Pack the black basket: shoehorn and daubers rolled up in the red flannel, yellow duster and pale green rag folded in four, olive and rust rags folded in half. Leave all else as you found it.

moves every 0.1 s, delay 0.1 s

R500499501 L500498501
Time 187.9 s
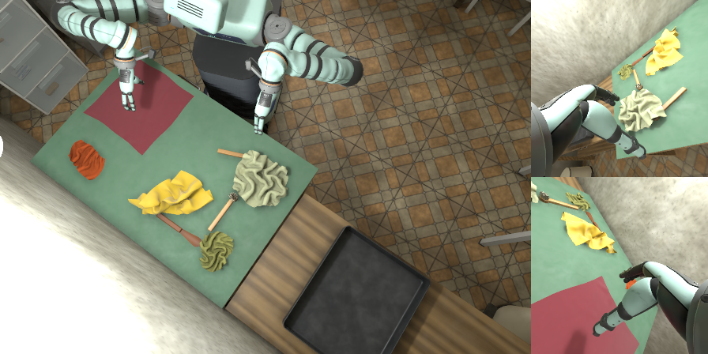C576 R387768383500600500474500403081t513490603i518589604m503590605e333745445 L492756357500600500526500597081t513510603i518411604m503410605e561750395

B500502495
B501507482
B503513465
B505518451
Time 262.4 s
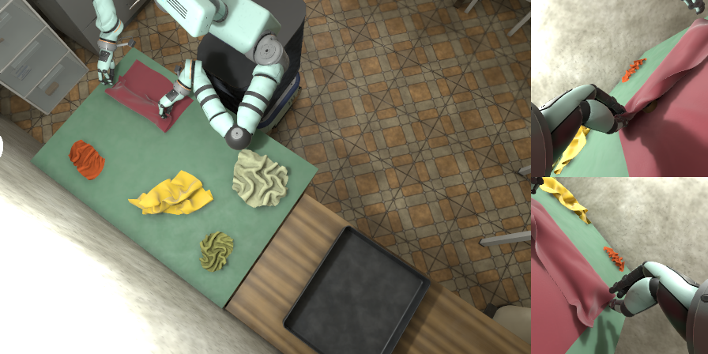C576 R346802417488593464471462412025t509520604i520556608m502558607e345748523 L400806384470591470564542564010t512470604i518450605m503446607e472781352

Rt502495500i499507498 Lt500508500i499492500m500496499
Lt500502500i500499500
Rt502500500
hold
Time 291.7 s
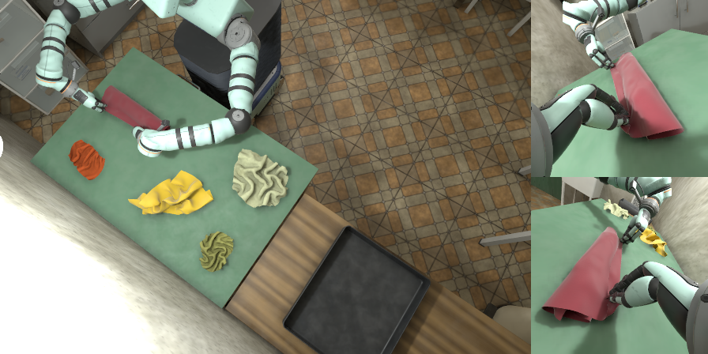C576 R340806393527594520564498423000t512536605i518543605m503540606e312774474 L386806364509594532594502465000t513463604i518453605m503459606e472773363

R498498500508505491500 L501497498511495496500
R498498500508505491500e505510490 L500498498511495496500e489510502
R498498500507506490500 L501499498511495496500
R498499500507506490500e506514490 L501499498511494496500e490514502
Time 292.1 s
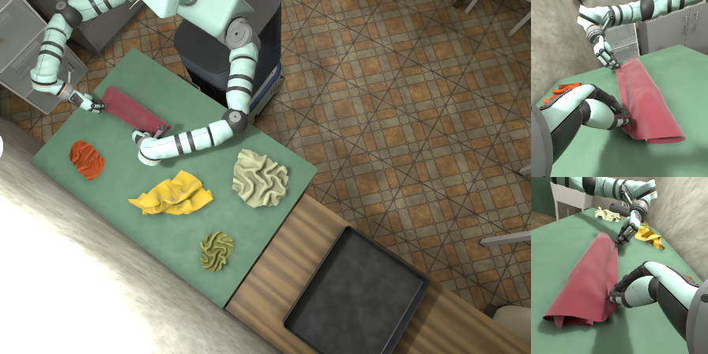C576 R340806393542586528558498418000t512536605i518542605m503540606e314777471 L386806363512587549596502473000t513463604i518453605m503459607e469775364

R498498500507505491500 L501497498511494496500e489516502
R499499500508505491500e507513489 L501498498511495496500
R499499500506504494500 L501499499509497497500e490510502
hold
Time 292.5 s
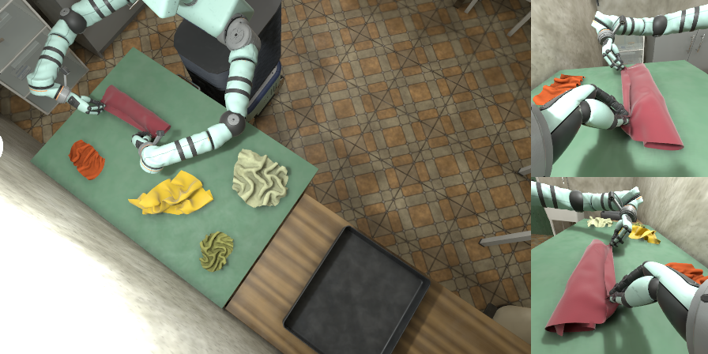C576 R339806392555577533552500414000t512536605i518542605m503541606e315782468 L386805362512577563598500480000t513463604i518453605m503459607e467781364

hold
R501498502500500500500
R500498502
hold
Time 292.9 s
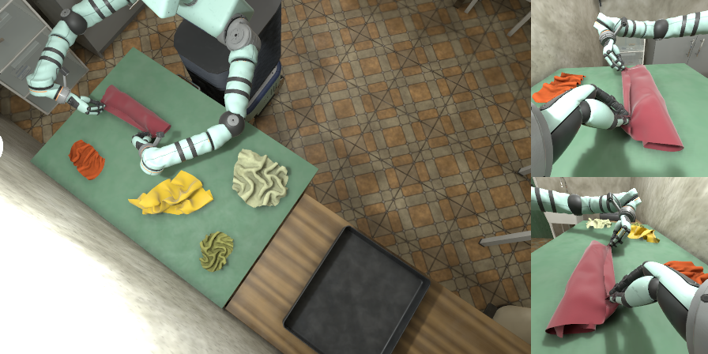C576 R339805392555576533551500414000t512536605i518542605m503541606e316782468 L386805362513576563598500480000t513463604i518453605m503459607e466781364

hold
hold
hold
hold
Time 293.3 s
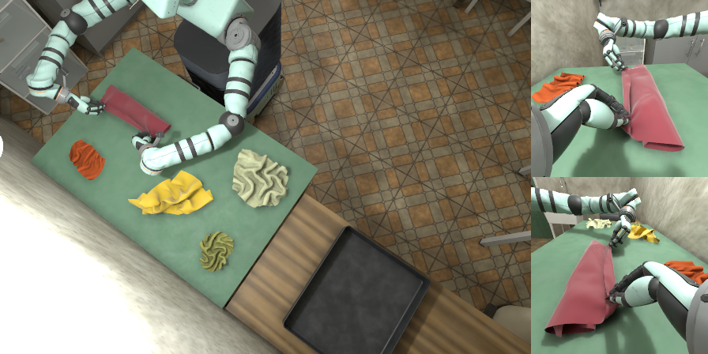C576 R339805392555576533551500414000t512536605i518542605m503541606e316782468 L386805362513576563598500480000t513463604i518453605m503459607e466781364

hold
R498499498499500502500 L499499498498499500500
R496499496498501503500t504528485i498483491m502491494e506504491 L497499495497499501500t504474485i499517492m501511493e491504502
R495499495498501503500t502510495i499496497m501501498e506506491 L497499494496499501500t502491495i500506497m500500497e489505502
R496500495498501503500t500495499i500508500m501510500e507504490 L497500493496499500500t500507500i500497500m500491499e490504502
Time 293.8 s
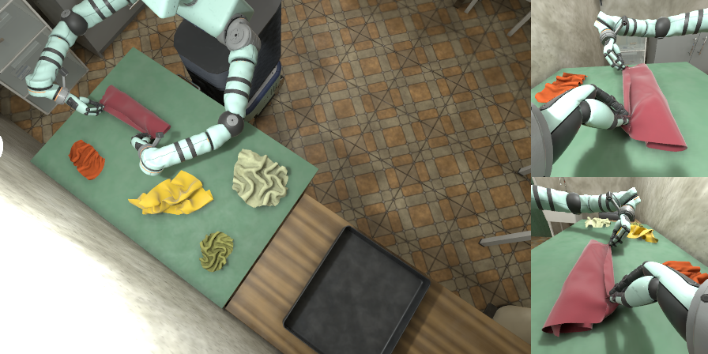C576 R338805391554578532551500414000t513536605i518543605m502540605e317783467 L385806360511578561598500482000t513463604i517453605m503459606e465782365

R496500495498501504500t500491500i500509500m501511500e506502491 L496499494496499501500t500511501i500495501m500489499e489503502
R496499495498501504500t501490500i500508500m502510500e507501491 L496499495496498501500t500512501i500495501m501490500e490503503
R496499495498502503500t500493501i500504500m501505500e507502490 L497500495496498501500t500507501m500495500e489503502
R496499495498502503500t500498500i500501500m501501500e507502491 L497499495497499501500t500502500i500499500m500499500e489503503
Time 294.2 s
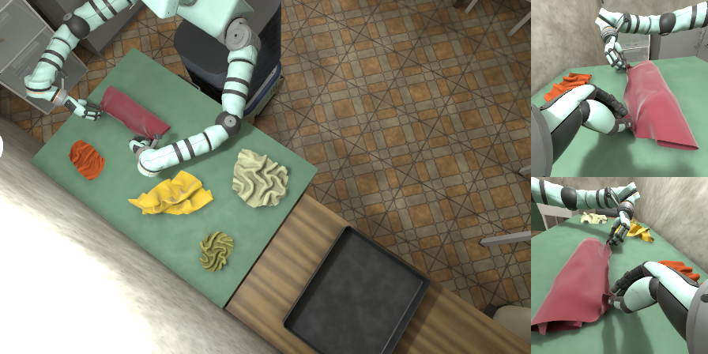C576 R335806388550582529549500413012t513528604i518552605m503552605e318783464 L383806357509582557599500484012t513473605i518448605m504448605e462783365

Rm500499500e505501492 L498499497e490502502
R500499500 L500499500499500500500m500501500e493501501
hold
hold
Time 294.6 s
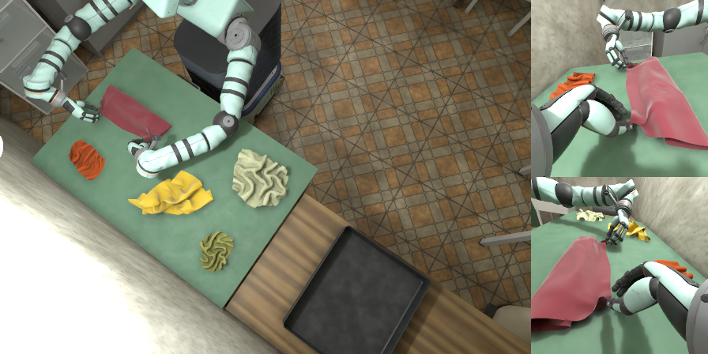C576 R334807386549583527548500412013t513527604i518552605m504552605e319784464 L382807355509583555599500484013t513474605i518448605m503448605e461783366

L501498501
hold
R499495501498500503500t500494500i500506500m500506500 L501495499497499500500t500505500i500495500m500495500
R496489501496502508500t500488500i500512500m500512500 L502489496491498501500t500511500i500489500m500489500
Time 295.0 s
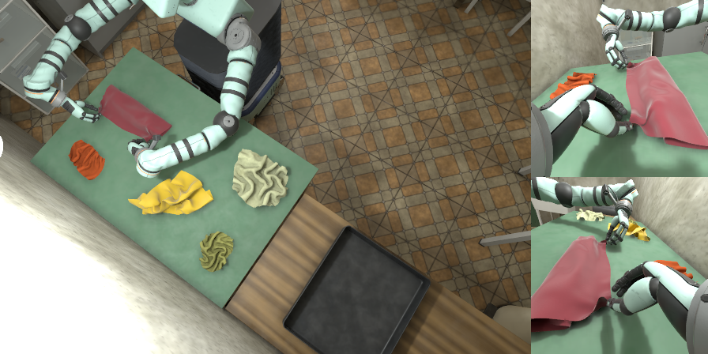C576 R334806386547584526548500412014t513526604i518553605m504553605e319783464 L382806355508584554599500485014t513474605i518447605m503447605e462783365

R495485503494504511500t500487500i500513500m500513500 L504484495487496502500t500513500i500487500m500487500
R496483505494506513500 L505482497486494502500i500491500
R497482507495508513500 L506483499486492501500
R498482508495510512500i500501500 L507483501487490500500
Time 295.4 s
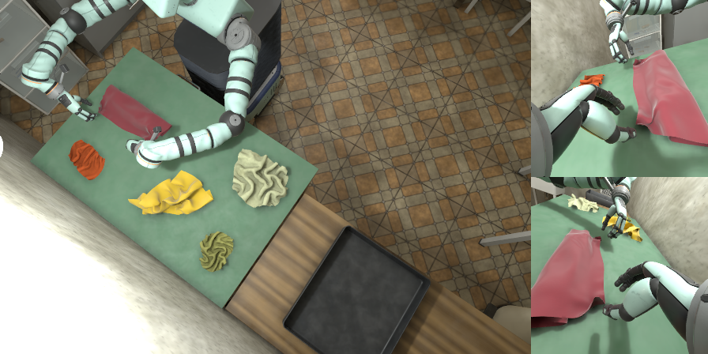C576 R331800387533593515540501408039t512514604i518566605m504566605e314780471 L384800352503593536600499493039t513486605i518435605m503435605e469779364

R499483508496510512500 L508482502487489500500
R500483508496510512500 L508482502487490500500
R500482508496511511500 L508483502488490500500
R500482508496511511500 L507483503488490500500
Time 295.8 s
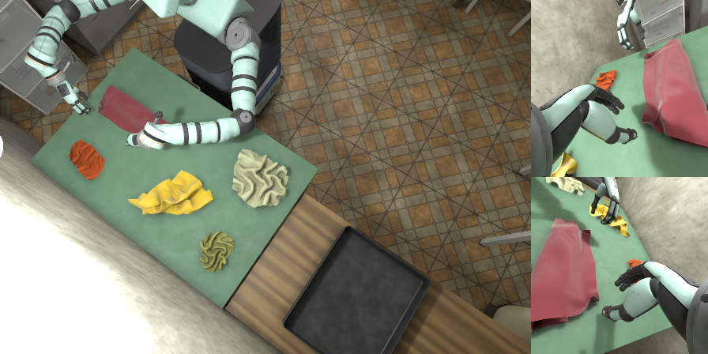C576 R330793390517598505524501403040t513513604i518566605m504566605e310775479 L387793352499599517599500510040t513487605i518435605m503434605e478773363

R500486507497508509500 L505486503491492500500
R500493504 L503492502496496500500
hold
hold
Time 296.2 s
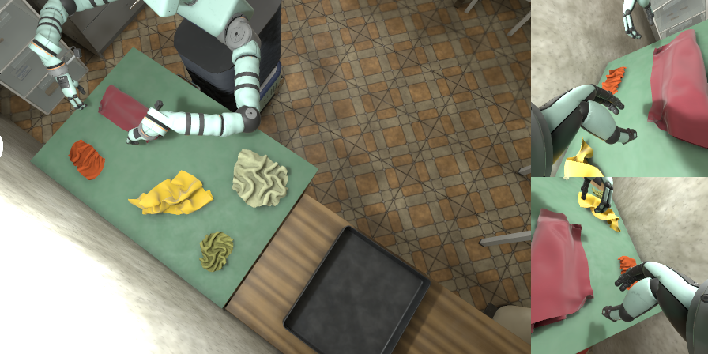C576 R330790392509600501517500401040t513513604i518566605m504566605e309772482 L388790352498600508598501518040t513487605i518435605m503434605e480770364

hold
R499494507500503502500 L497498510499495499500t500505500i500495500m500495500
R497490512500506503500 L492497519498489499500t500510500i500490500m500490500
R496488515500507502500 L490497523498486499500t500515500i500485500m500485500
